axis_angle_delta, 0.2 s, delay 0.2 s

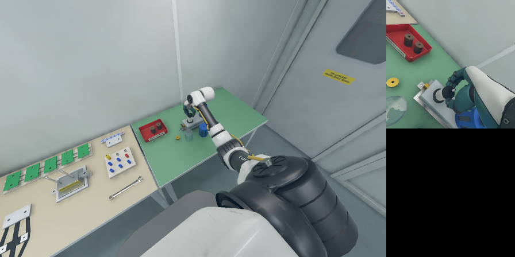R 571 -372 114, 0 0 -100, 98 20 0, 24, tips 8 27 123, 24 66 125, 7 67 125, -10 41 57, -22 41 51. Base. Head -34 50. Camera 57 -49 701, 53 -36 -77, -56 -83 0

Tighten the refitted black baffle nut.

position: -0.1 0.0 0.0; rotation: -0.06 -0.14 0.99 0.7; gripper: 0.9; thumb: 1.7 2.9 -1.1; index: -0.3 -1.4 -0.4; middle: -0.1 -1.7 -0.7; ring: -0.1 0.2 -0.1; little: 0.0 0.0 0.0
base: 0.0 0.0 0.0
